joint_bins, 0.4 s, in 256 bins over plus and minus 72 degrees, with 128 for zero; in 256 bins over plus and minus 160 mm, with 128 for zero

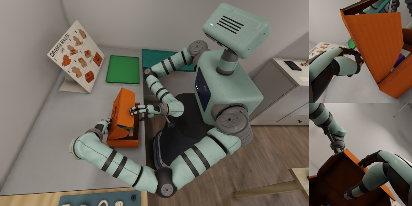R joints 70 12 -83 119 13 -140 134, 432 92 928, 83 12 -54, 53 8 84, 72, tips 13 -5 105, 18 77 107, 3 83 105. L joints 63 41 -27 73 133 -103 -31, 570 140 870, -5 -21 -98, 8 97 -21, 0, tips 27 -66 79, 24 -93 101, 5 -33 53. Torso joints 174. Base. Camera 454 449 1486, -16 -61 -78, -99 7 14

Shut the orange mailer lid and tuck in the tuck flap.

117 128 130 135 138 131 122 232 128 128 128 128 132 127 128 128 128 120 129 132 137 126 134 126 0 128 128 128 128 129 129 128 128 128 128 128 128 128
